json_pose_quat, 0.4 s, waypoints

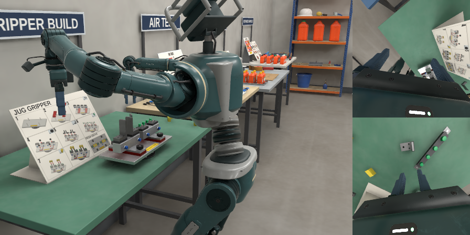R 575 -342 163, 2 -1 -100, -66 -76 -1, 32. L 381 383 316, 0 0 -100, 71 -71 0, 110. Base. Camera -386 1203 578, 39 -88 -27, -91 -41 0
{"right": {"position": [0.575, -0.342, 0.163], "rotation": [0.000, -0.937, 0.350, -0.011], "gripper": 0.032}, "left": {"position": [0.381, 0.383, 0.316], "rotation": [0.002, 0.924, 0.383, 0.000], "gripper": 0.110}, "base": [0.000, 0.000, 0.000]}

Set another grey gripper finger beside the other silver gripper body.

{"right": {"position": [0.612, -0.392, 0.109], "rotation": [0.009, -0.893, 0.451, 0.005]}}
